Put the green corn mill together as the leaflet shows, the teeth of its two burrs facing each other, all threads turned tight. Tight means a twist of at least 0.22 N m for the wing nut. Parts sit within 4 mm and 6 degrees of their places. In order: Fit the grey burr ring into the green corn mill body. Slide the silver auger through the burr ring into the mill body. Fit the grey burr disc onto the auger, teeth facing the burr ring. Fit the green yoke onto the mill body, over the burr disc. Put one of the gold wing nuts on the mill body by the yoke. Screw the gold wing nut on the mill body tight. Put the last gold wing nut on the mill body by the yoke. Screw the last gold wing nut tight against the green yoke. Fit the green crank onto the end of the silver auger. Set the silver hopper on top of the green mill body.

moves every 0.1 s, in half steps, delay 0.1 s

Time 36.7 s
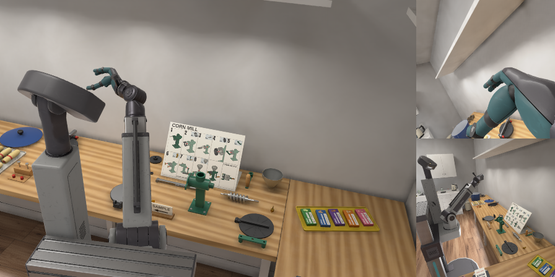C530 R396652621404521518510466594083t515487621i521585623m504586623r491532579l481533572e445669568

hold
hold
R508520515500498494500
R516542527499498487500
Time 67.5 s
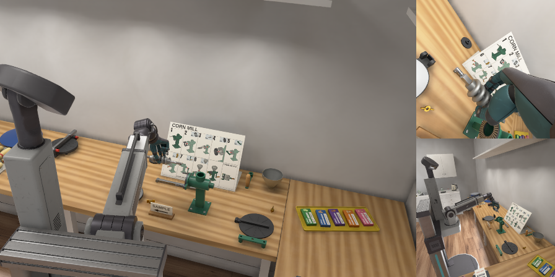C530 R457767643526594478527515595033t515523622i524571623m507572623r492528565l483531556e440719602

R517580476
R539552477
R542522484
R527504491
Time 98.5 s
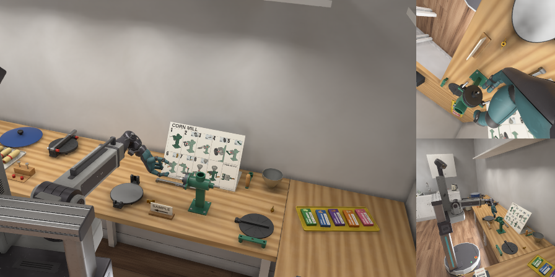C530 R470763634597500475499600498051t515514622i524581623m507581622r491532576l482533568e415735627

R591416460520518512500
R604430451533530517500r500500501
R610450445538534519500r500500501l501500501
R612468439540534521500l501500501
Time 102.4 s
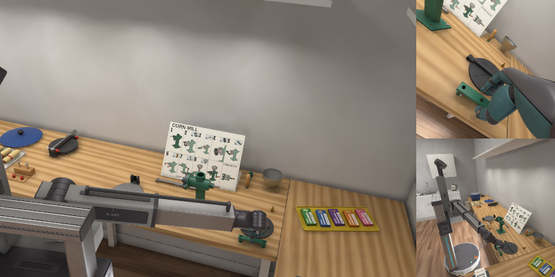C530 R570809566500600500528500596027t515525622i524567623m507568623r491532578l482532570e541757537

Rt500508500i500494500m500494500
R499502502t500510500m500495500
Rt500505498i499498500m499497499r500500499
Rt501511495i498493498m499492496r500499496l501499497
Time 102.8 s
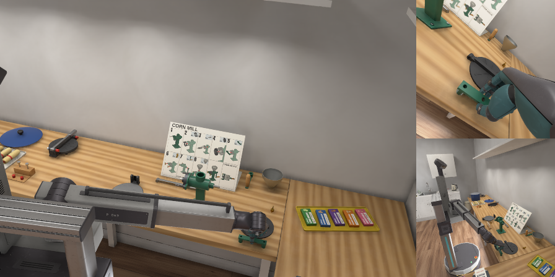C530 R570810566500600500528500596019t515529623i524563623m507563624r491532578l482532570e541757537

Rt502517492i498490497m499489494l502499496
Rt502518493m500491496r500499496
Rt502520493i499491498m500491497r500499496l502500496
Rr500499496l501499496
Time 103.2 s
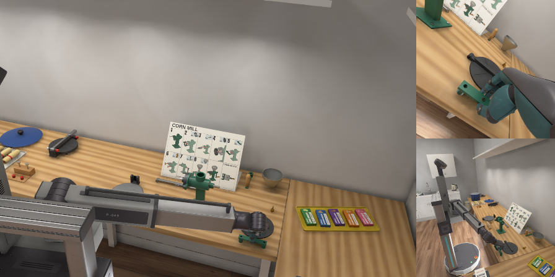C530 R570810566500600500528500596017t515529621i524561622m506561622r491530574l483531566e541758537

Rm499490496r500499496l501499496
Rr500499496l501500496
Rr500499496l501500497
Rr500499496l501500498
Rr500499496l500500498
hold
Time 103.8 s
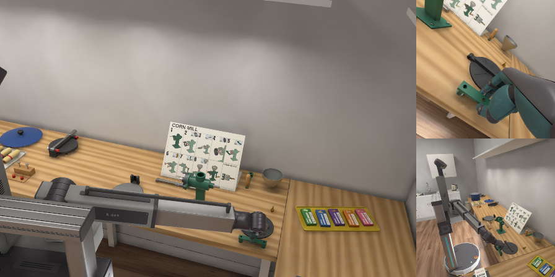C530 R570810566500600500528500596017t515529622i524560622m506561623r492528567l483530558e541757537

R498498501r500500496l500501499
hold
R498498501
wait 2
R497484503498498499500
R495466505496496499500
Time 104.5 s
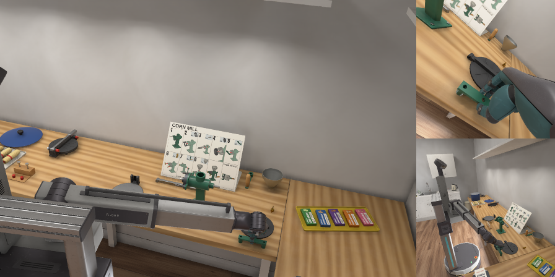C530 R570809566500600500527500596017t515529622i524560622m506561623r492528565l483531557e541756537

R487446511491492495500
R479430517484488491500
R471410523477482486500
R463396529471476484500
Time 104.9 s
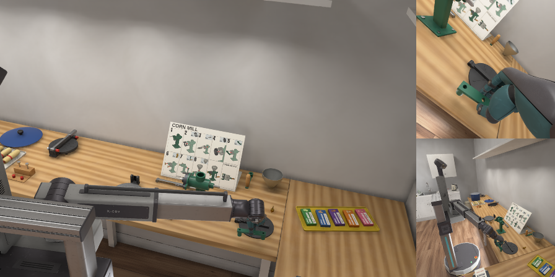C530 R566794568507599488518510598017t515529622i524560622m506561623r492528565l483531557e536741544

R456388534467474483500
R451388537465472482500
R441394544466472480500
R430406554466472480500
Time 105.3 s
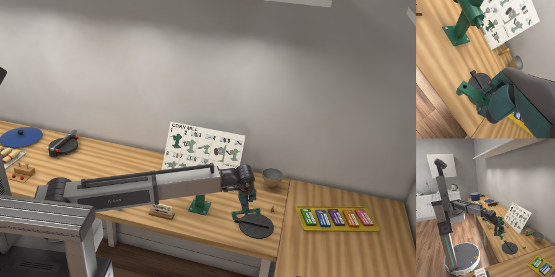C530 R556770575526591467501533594017t515529622i524560622m506561623r492528565l483531557e522718560

R416422560465472482500
R406438566465474482500
R398456572466472480500
R393472575466472480500
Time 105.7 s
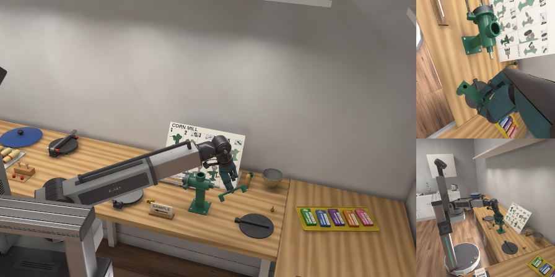C530 R537756589546575453489558581017t515529622i524560622m506561623r492528565l483531557e497707581

R390484576465472482500
R393494575465474482500
R393502575465474482500
R391510574465472482500
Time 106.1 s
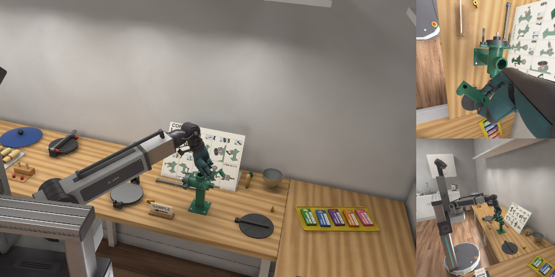C530 R513753605567553447485579560017t515529622i524560622m506561623r492528565l483531557e468709601

R392516572465472482500
R392522572465474482500
R396532571467474483500
R401544567467472483500
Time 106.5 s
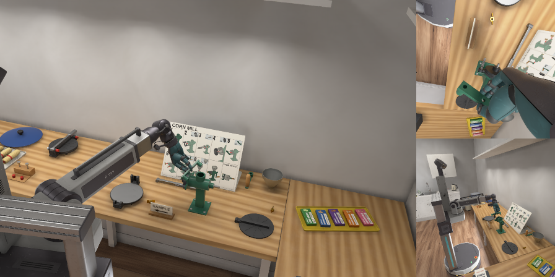C530 R490757621583529452487593534017t515529622i524560622m506561623r492528565l483531557e440720618

R407562560465472482500
R420576551467474483500
R439582542471476484500
R461576531476480487500
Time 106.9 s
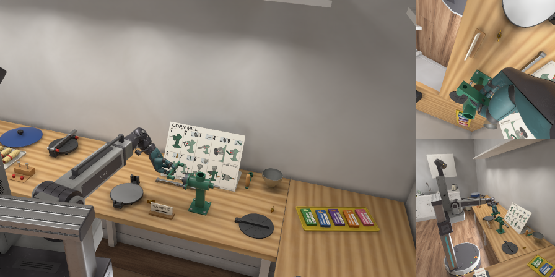C530 R473772633594505466497600507017t515529622i524560622m506561623r492528565l483531557e419741628

R487558517485488494500
R509540506494494498500
R514520504
hold
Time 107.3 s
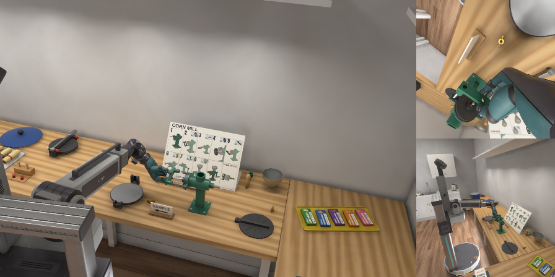C530 R472781635596499472501600500017t515529622i524560622m506561623r492528565l483531557e417751630

hold
hold
hold
hold
R502500499
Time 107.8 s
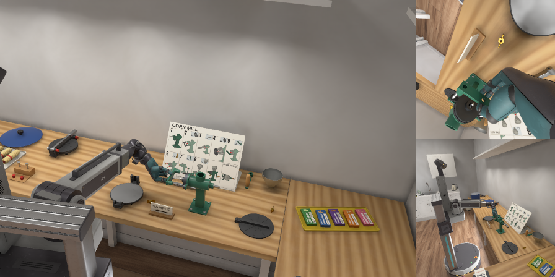C530 R472781635596500472500600500017t515529622i524560622m506561623r492528565l483531557e417750630

hold
R502500501498500499500
hold
hold
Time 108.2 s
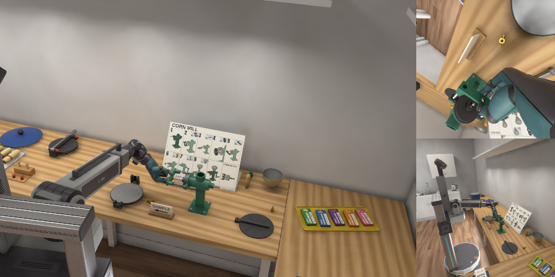C530 R473781635596500472500600500017t515529622i524560622m506561623r492528565l483531557e417751630

R506500500501502502500
R509500498503502503500
R507500498
R502500501502500501500
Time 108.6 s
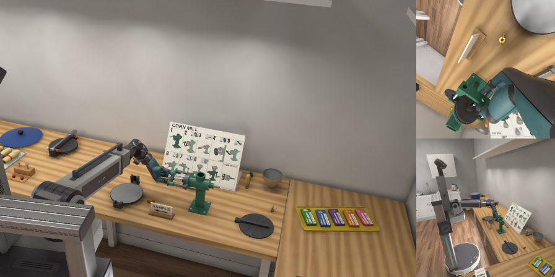C530 R474781635596501471499600501017t515529622i524560622m506561623r492528565l483531557e419750629

hold
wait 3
R502500501
R504500499
R509500498
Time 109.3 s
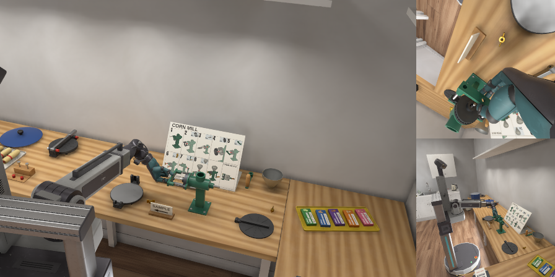C530 R474781635596502471499600502017t515529622i524560622m506561623r492528565l483531557e419750629

R511500499
R511500499
R511500499
R511500497
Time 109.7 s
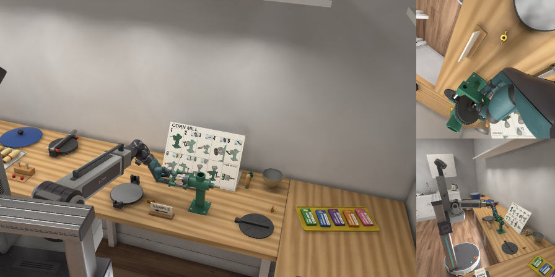C530 R476782634596502471499600502017t515529622i524560622m506561623r492528565l483531557e421750629

R511498497
R511498499
R511500499
R511500499
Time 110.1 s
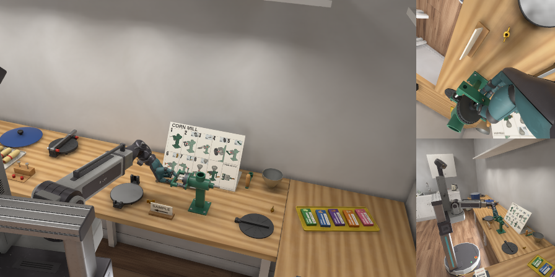C530 R479781633596502471499600502017t515529622i524560622m506561623r492528565l483531557e423750628

R511500499
R511500499
R511500499
R511500499
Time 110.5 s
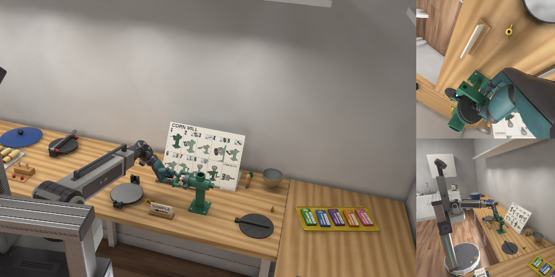C530 R481781633596502471499600502017t515529622i524560622m506561623r492528565l483531557e425750628

R511500499
R511498499
R511498499
R511500497
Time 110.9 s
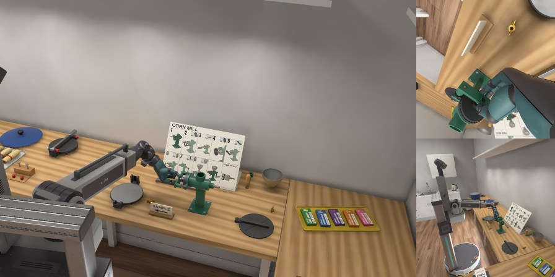C530 R483781632596502471499600502017t515529622i524560622m506561623r492528565l483531557e427750627

R511500497
R511500499
R511500499
R508500500
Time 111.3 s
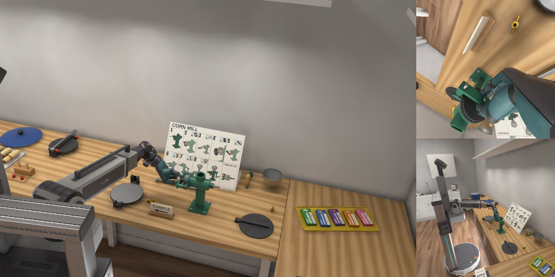C530 R486781631596502471499600502017t515529622i524560622m506561623r492528565l483531557e428750627

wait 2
Rt501510497i499496499m500495498
R502500501t501500500i500501500m500501500r500500501l499500500
Rt500499500r500500501l499500500
Rr500500499l501500500
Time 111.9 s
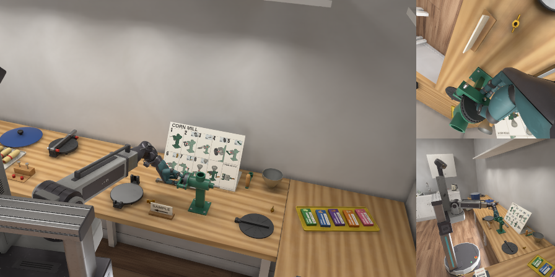C530 R486781631596502471499600502019t515528622i524562623m507562623r492528565l482531557e428750627

R501500502t500499500i500501500m500500499r500500499l501500500
R497500503t500499500m500501500
R489500503t500495500i500505500m500505500r500500501l500500501
R478498506t500492500i500512500m500510500r500501506l500500506
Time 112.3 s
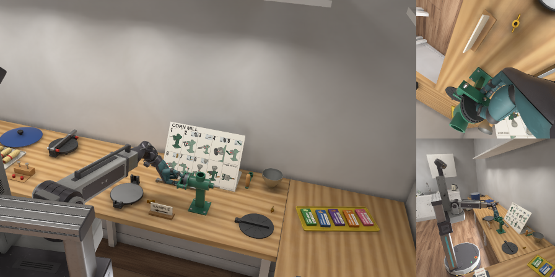C530 R485781631596502471499600502022t515526622i524563623m506564623r492528565l483531556e428750627

R467494508502504501500t500491500i500514500m500512500l500500505
R461488508508508500500i500508499l500501509
R458474501521514499500t500498500r499501503l500500504
R462458496532522496500t500501500r499501503l500500503
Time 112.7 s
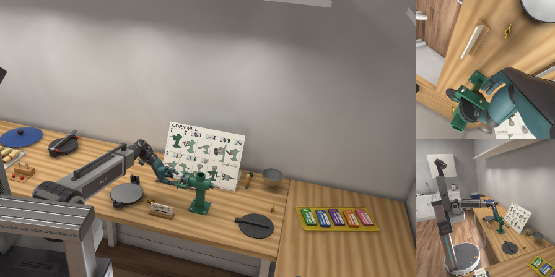C530 R477779633594503467499600507044t515517622i524576623m507576623r492529572l483531564e421746627

R475442500541530494500r500501503l500501502
R493436511545534495500r500501503l500501502
R519452536547534496500r500501503l500501502
R542474561547534496500r500501503l500501505
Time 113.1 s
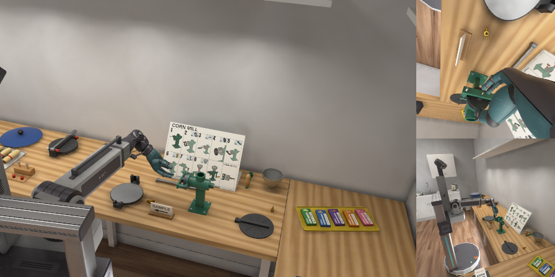C530 R473767633585514449507592538043t515519622i524576623m507577623r492531576l482532566e422733629

R554492570547534496500
R557498571547534494500l500500502
R558500569547534494500l500500501
R558502567547534494500
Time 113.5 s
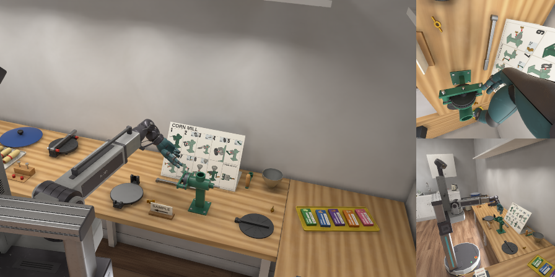C530 R484766647570532437524573564043t515519622i524576623m507577623r492532578l482532570e436729642

R557502565547532494500
R556504563547532494500
R551504555543528495500
R543504547536524495500
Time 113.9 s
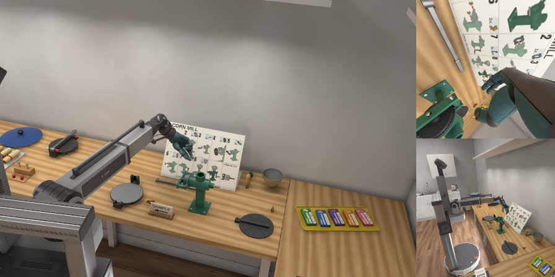C530 R496767661555553435545546576043t515519622i524576623m507577623r492532578l482532570e448727651

R534504536528518497500
R524504525519512499500
R513502514511506499500
hold
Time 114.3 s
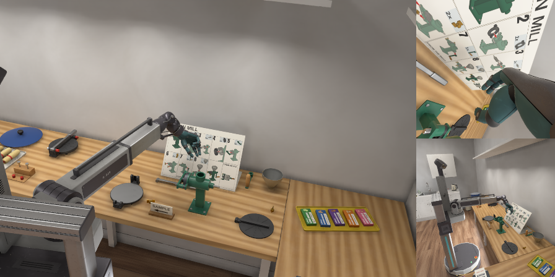C530 R502768668548564440556531577043t515519622i524576623m507577623r492532578l482532570e453727654

hold
hold
R499500502500500500500
hold
B499497500
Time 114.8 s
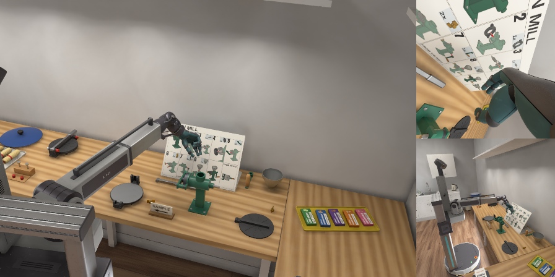C530 R502768668548564440556530577043t515519622i524576623m507577623r492532578l482532570e453727654

B496491500
B493484500
R505502497 B491477500
B488471500
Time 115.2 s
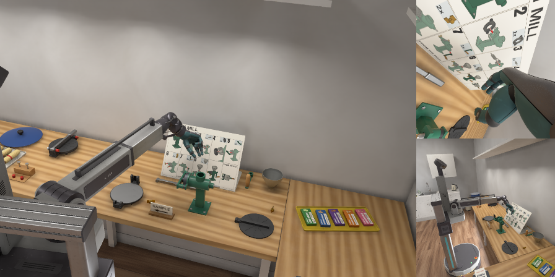C530 R507768666548564440556530577043t515519622i524576623m507577623r492532578l482532570e459727651

B486466499
B484461499
B482456500
B480452500
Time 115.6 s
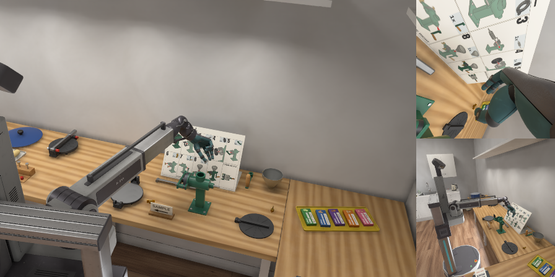C530 R522768657548564440556530577043t515519622i524576623m507577623r492532578l482532570e475727642

B479449500
B478448500
B477446500
B477445499
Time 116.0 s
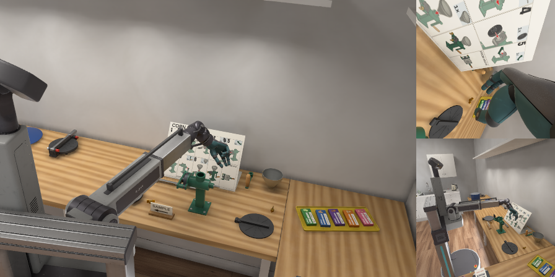C530 R544768645548564440556530577043t515519622i524576623m507577623r492532578l482532570e497727629

B478444499
B478446500
B479448500
B480451500
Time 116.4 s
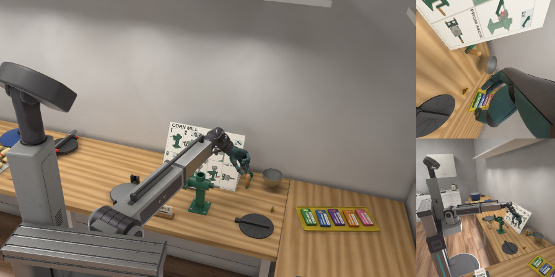C530 R567768632548564440556530577043t515519622i524576623m507577623r492532578l482532570e520727616

B481454499
B482458499
B484463500
B487468500
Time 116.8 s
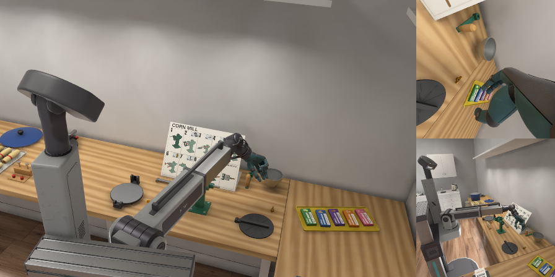C530 R586768621548564440556530577043t515519622i524576623m507577623r492532578l482532570e538727606

B489474500
B492480500
B495487500
B497493500
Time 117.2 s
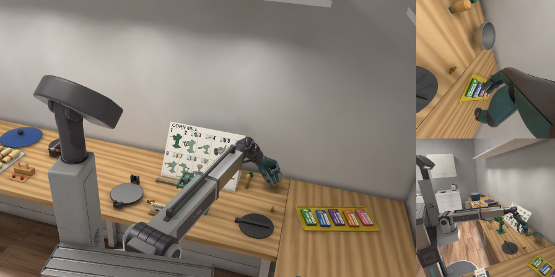C530 R596768615548564440556530577043t515519622i524576623m507577623r492532578l482532570e547727601

hold
hold
hold
hold
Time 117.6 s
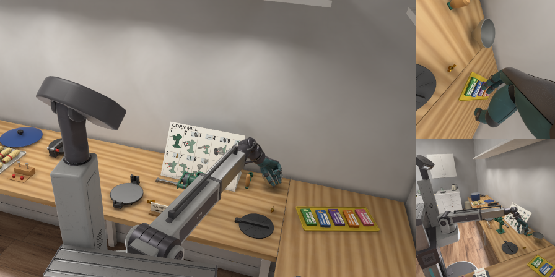C530 R596768615548564440556530577043t515519622i524576623m507577623r492532578l482532570e547727601

R502502501500502500500
R501508502506508500500
R503516505513518499500
R506524508519528499500
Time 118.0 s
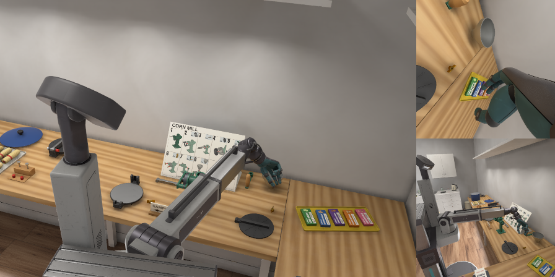C530 R597769615545566440560527575043t515519622i524576623m507577623r492532578l482532570e548728602

R508530510525536500500
R510536509531540500500
R510542509533546499500
R510542509533548499500
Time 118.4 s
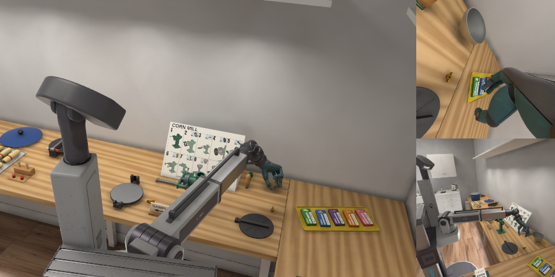C530 R598777617529578445579513560043t515519622i524576623m507577623r492532578l482532570e551734605

R510542509535548499500
R509542506535548499500
R509542506535548499500
R509544506535548501500
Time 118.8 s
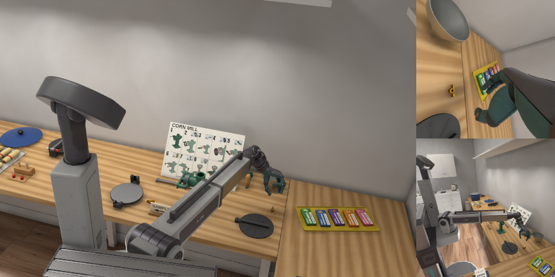C530 R599787619512591460596500528043t515519622i524576623m507577623r492532578l482532570e555741607

R507544506533548501500
R507542506533548499500
R505544503533548499500
R503540503531542500500
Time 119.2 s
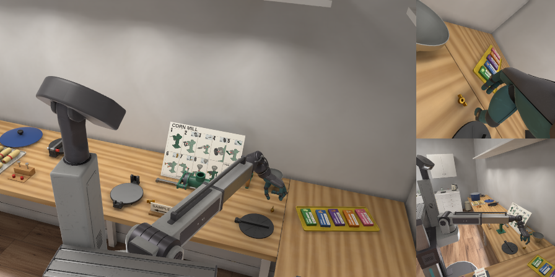C530 R601797621501599484600497491043t515519622i524576623m507577623r492532578l482532570e559748607

R503534503525536498500
R503538503515522500500
R503540503506510500500
R501524502
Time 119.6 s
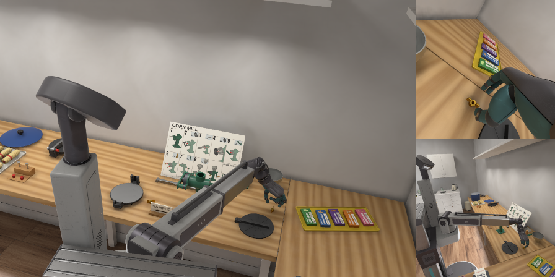C530 R601806622500600499595500469043t515519622i524576623m507577623r492532578l482532570e560754607

hold
hold
hold
hold
R499510504500498500500t500501500i500499500m500498500
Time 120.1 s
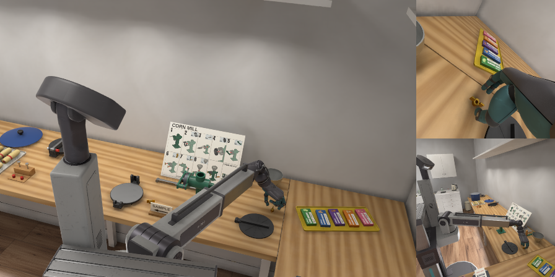C530 R601808622500600500595500468043t515519622i524576623m507577623r492532578l482532570e560755607

R499522504t500505500i500496500m500494499
R499524504m500494500
R499522502t500504500m500495500
R500518500t500504500i500497500m500496500
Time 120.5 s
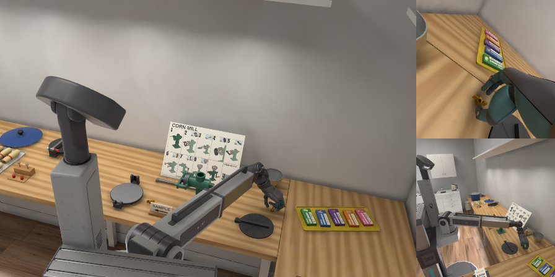C530 R601812623500600500595500469034t515523622i524573623m506571623r492532578l482532570e560760607

R500512500m500495500
R500508500t500504500m500495500
Rt500504500i500497500m500495500
R499502502t500504500m500495500
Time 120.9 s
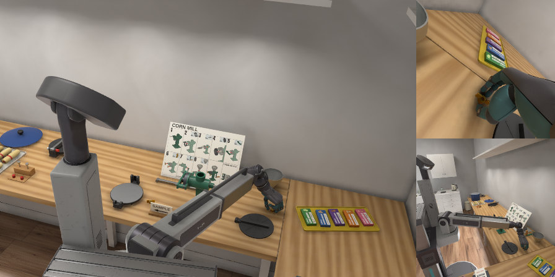C530 R601814623500600500595500469026t515526622i524570623m506565623r492532578l482532570e560761607

Rt500504500m500495500
Rt500505500i500498500m500495500
Rm500496500
R502502501500500500500t500505500i500498500m500497500
